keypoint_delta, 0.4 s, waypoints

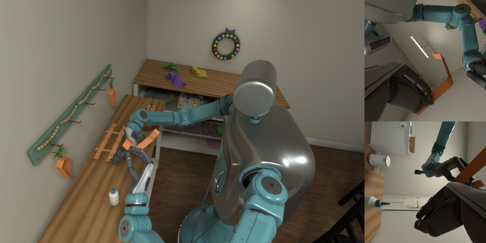R -176 638 516, -62 48 -62, 46 -41 -79, 1, tips 15 36 125, 21 52 126, 4 52 126. L -101 510 449, -68 -24 70, -73 36 -58, 0, tips 14 -42 123, 20 -52 124, 3 -51 125. Base. Camera 825, 9 62 78, 99 -14 0

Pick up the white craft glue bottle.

R501505499498502503503499496t500499500i500507500m500507500 L500500500498502500498502500t503467482i499524486m502515491 B500500500
